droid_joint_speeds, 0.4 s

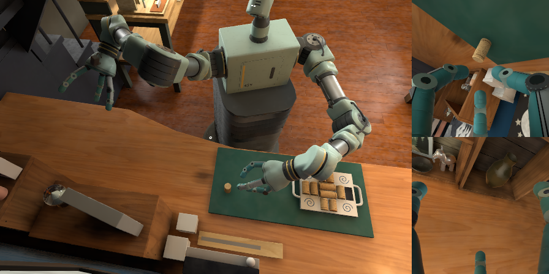R joints 134 18 55 129 50 136 104, 202 -618 267, 69 -53 -49, -61 -79 -2, 142, tips 0 -82 147, 71 41 147, -71 41 147. L joints 84 6 -61 74 -104 89 93, 524 -161 106, -12 -73 -67, 54 52 -66, 36, tips 0 26 147, 23 -13 147, -23 -13 147. Torso joints 235. Base. Camera 754 -289 849, -50 3 -87, 16 99 -5

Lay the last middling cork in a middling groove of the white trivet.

[0.00, 0.00, 0.00, 0.00, 0.00, 0.00, 0.00, 0.00, 0.000, 0.000, 0.000, 0.000, 0.000, 0.000, 0.000, 0.000, 0.000, 0.06, -0.19, -0.07, -0.47, 0.15, 0.24, 0.03, 0.74, 0.000, 0.000, 0.000, 0.000, 0.000, 0.000, 0.000, 0.000, 0.000, 0.000, 0.000, 0.000, 0.000]
